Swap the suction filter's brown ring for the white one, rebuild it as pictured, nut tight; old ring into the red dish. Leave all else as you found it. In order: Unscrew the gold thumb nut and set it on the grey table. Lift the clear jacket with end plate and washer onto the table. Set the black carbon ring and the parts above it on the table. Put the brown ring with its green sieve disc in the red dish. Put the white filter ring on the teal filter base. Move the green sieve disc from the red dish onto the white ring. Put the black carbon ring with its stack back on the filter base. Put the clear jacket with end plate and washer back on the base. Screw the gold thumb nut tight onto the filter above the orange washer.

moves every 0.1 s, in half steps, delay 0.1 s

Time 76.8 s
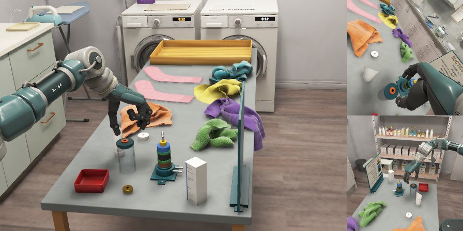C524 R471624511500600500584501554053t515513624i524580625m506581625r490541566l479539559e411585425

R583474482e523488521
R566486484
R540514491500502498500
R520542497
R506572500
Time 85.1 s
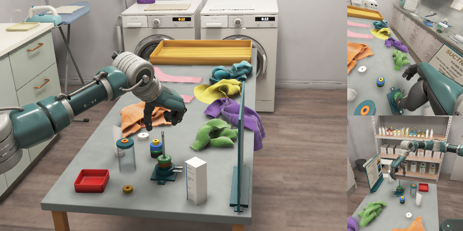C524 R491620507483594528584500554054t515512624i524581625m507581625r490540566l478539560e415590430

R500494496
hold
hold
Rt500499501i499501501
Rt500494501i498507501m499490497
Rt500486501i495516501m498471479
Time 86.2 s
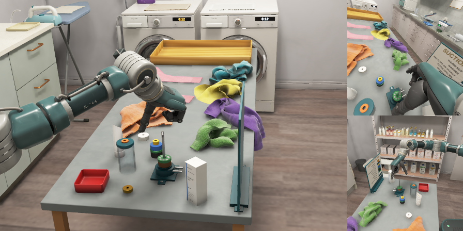C524 R491619506481594529584500554071t515489623i516605624m506544579r490540566l478539560e415590429

hold
R498506502t500505502i500490502
R498518502t500511502i500484502
R498538500t500512501i500485501
R500558502t499512500i499489500e492520496
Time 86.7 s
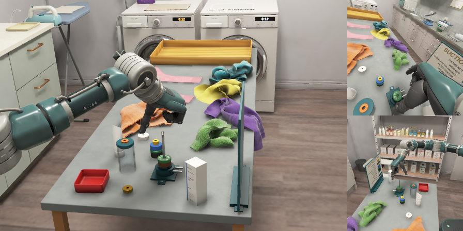C524 R491621506481594529584500554061t515493624i516596626m506544575r490540566l478539560e415591429

R500576502t499509500i499489500e496526500
R500586502t500511500i500496500e496534502
R498582502t500510500i500496500e494536502
R498566502t501500500i500497500e498528504
R498546502t501504500i501490499m500500498r500500498l501501498
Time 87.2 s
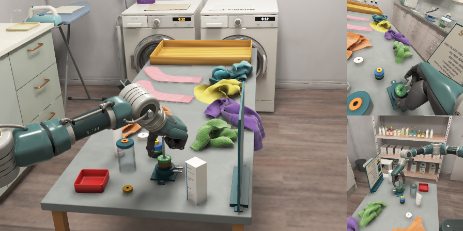C524 R491640506481594529584500554037t515511625i515582626m506544575r490540566l478539560e414598429

R498528502t500502500i500499500m501500500r500500501l501500500
R498512502i500502500r500500501
R498504502m500500501r500500501l500500501
hold
hold
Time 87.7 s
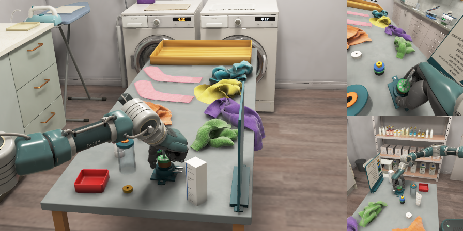C524 R491647506481594529584500554033t515513625i515579626m507544574r490540566l479539560e413601430

hold
hold
hold
R500496502
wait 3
Rt500506500i500494500
Rt500512500i500489500
Rt500512500i500488500
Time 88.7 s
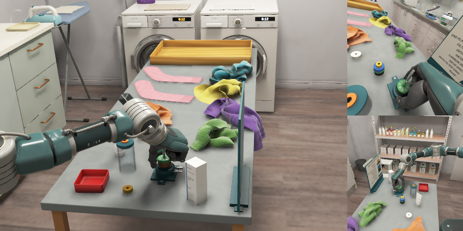C524 R491647506481594529584500554031t515515625i515578626m506544574r490540566l479539560e413601430

Rt500512500i500488500
Rt500503499i500496499
Rt501510497i502490497m500500497r500500497l500500498
Rt501516495i502485495
Rt502517495i502485495m500500497r500500497l501500497
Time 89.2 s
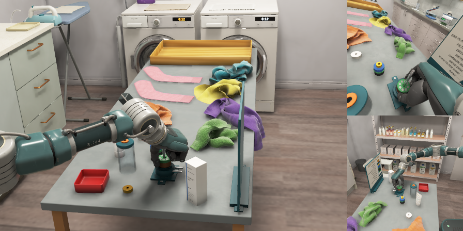C524 R491647506481594529584500554018t515523625i515568626m506544574r490540565l479539559e413601430

Rt502519495i502483495m500500497r500500497
Rm500500497r500500497l501501497
Rm500500497r500500497
Rm500500497r500500497l500500498
Rm500500497l500500498
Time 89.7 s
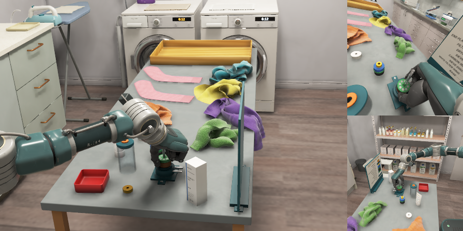C524 R491647506481594529584500554016t514525624i515567625m506544569r490540561l479540555e413601430

R498492500m500500497r500501497l500500498
R498482502
R498466502m500501498l500501498
R498450502
R500432502t503518496m500501498r499501499
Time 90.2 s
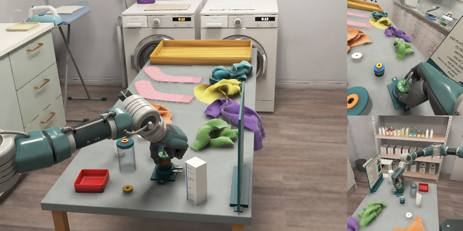C524 R491643506481594529584500554016t514525624i515567625m506544564r490541557l479540552e413599430

R500416502
R498412502
R498416502r500502499l500501500e508462502
R492432500
R484448498
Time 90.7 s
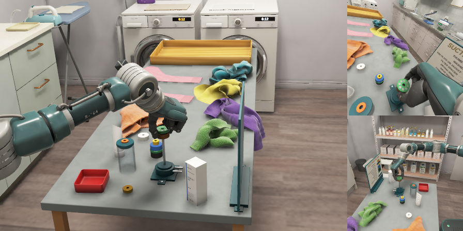C524 R491624506481594529584500554017t515525624i515567625m506545562r490542556l478541551e415592429

R466472495
R450492491500498500500
R432506488500494500500
R416514484500492500500
R402518481500492500500
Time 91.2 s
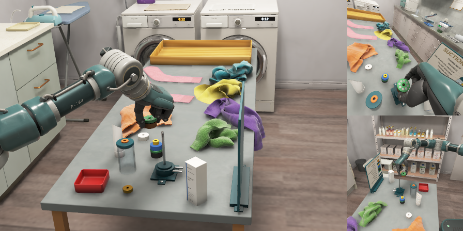C524 R482618504481594528583500555017t515525624i515567625m506545562r490543556l478542551e409589424

R397518479500492500500e427498450
R395518479500490500500e421492452
R396518481500490502500
R408524483500492502500
R426534486500494502500
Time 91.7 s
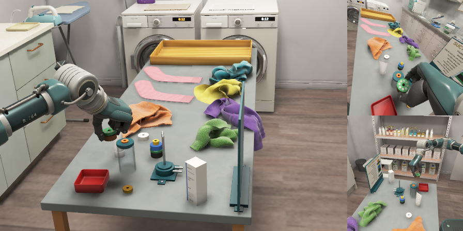C524 R456622498479594527579500562017t515525624i515567625m506545562r490543556l478542551e390589411

R448548491
R468564495
R484568500
R494562500
R498546502
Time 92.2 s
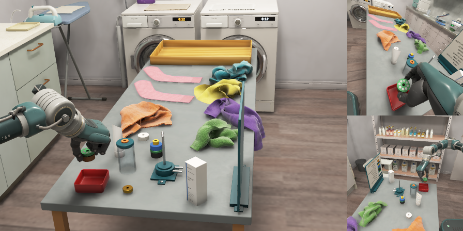C524 R444636496478594527577500564017t515525624i515567625m506545562r490543556l478542551e379591407

R498530502
R500516502
hold
hold
R498498502
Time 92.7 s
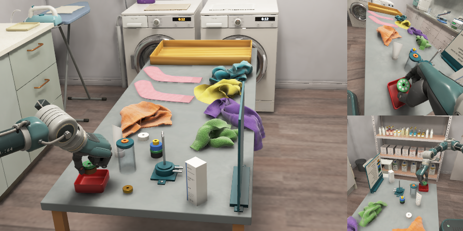C524 R444643496478594527577500564017t515525624i515567625m506545562r490543556l478542551e379593407

hold
R498502502
R498510504
R498520506
R498530504
R498534502
R496532502
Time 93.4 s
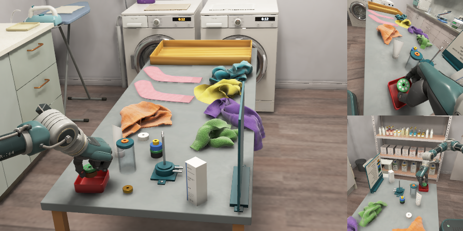C524 R444647496478594527577500564017t515525624i515567625m506545562r490543556l478542551e380594408

R498522502
R498514502
R500508502500500498500
hold
R498500502
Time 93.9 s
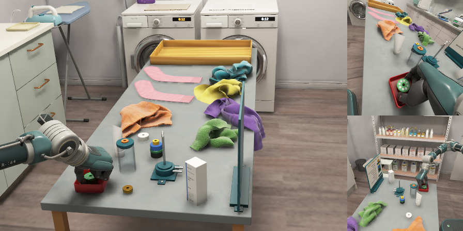C524 R444653496478594527577500564017t515525624i515567625m506545562r490543556l478542551e380596408

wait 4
R498500502
hold
hold
Rt502509498i501492498
R498498502t500499500i500499500
Ri500501500
R498496502t500499500i500501500
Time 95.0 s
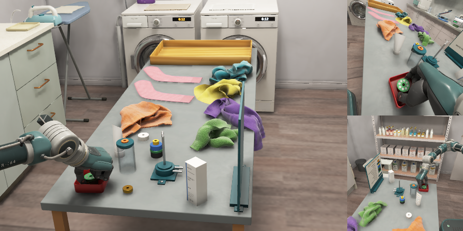C524 R444653496478594527577500564018t515524624i515569625m506545562r490543556l478542551e380596408

Rt500499500i500502500
R498496502t500498500i500502500
Rt500495500i500505500m500499504r500498504l501498502
Rt500496500i500504500m500498507r500499503l500499503
R500498502m500498507r500498507l501498506
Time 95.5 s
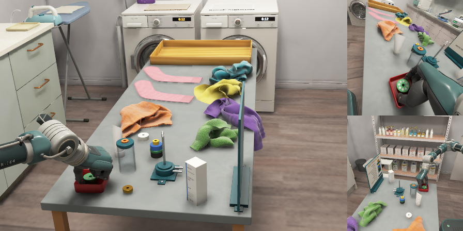C524 R443652496478594527577500564023t515521625i515572625m506545563r490543557l478541551e380595408

Rm500500506r500499504l500499504
Rm500501505r500500504
Rr500500502l500500502
R498492502t500498500i500502500m500500502r500500502
R498478502r500500502
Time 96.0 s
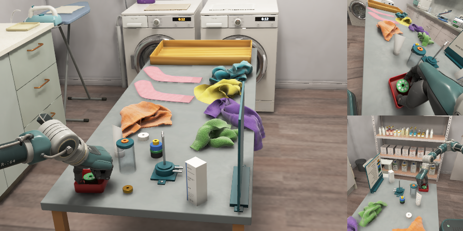C524 R444652496478594527577500564026t515518625i515575625m506544573r490541564l478540557e380595408

R498456502i500502500r500499501l501500501
R498434502r500499501
R498414504
R500398506l500500501e500472496
R506402516e516476502
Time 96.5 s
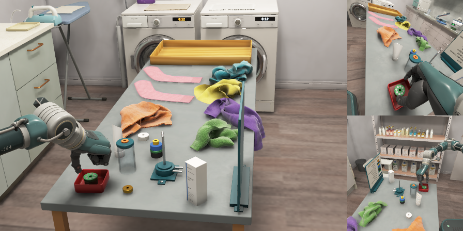C524 R444640496479594527577500564029t515516625i515577625m506544574r490540566l479539559e379592407

R513422532500498500500e542486515
R524450557500494502500
R538474581500492502500
R545490599500490500500
R547498607500488498500
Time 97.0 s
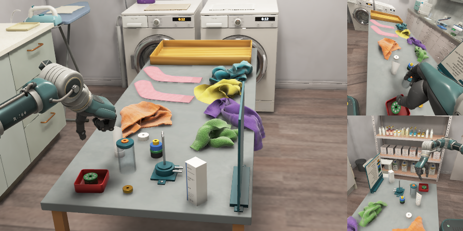C524 R449622507477594526575500566029t515516625i515577625m506544574r490540566l479539560e393590413

R547500607500488498500
R549500605500488500500e590504581
R549500605500488500500e582500584
R549500607500488498500e575502592
R547502605500488498500e567506596
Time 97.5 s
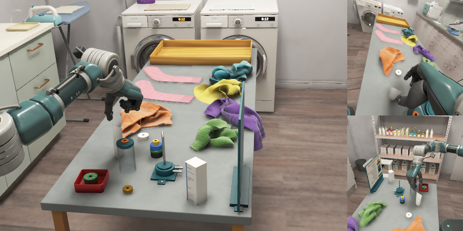C524 R461622534474594523567501574029t515516625i515577625m506544574r490540566l479539560e418591433

R545504599500490498500e557506596
R538520583500492498500e542512581
R526542563e524518557
R515568536
R506588516
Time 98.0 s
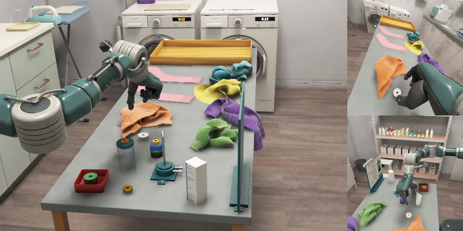C524 R472627557473594520561501580029t515516625i515577625m506544574r490540566l479539560e431594455

R502592504
R498578502
R498554502
R498532502500500500500
R498516500
